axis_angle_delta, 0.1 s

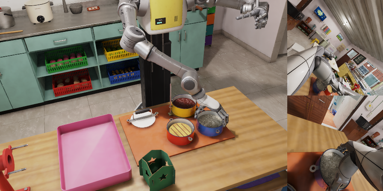R 779 -42 63, 0 0 -100, 66 75 0, 104, tips 8 -17 129, 26 121 129, 6 122 130, -12 119 129. L 566 248 449, 13 -99 -4, -99 -13 -6, 104, tips 9 10 133, 25 -112 135, 7 -113 135, -11 -113 131. Base. Camera 1574 -606 888, -78 23 -58, 32 95 -5

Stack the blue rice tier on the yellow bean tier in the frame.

right position: 0.0 0.0 1.0; rotation: 0.99 -0.13 0.06 0.1; thumb: -0.1 4.1 0.5; index: -0.2 -2.3 0.5; middle: 0.0 -1.7 0.2; ring: 0.1 -1.0 0.2
left position: 0.0 0.0 0.0; rotation: 1.00 -0.06 0.07 0.1
base: 0.0 0.0 0.0
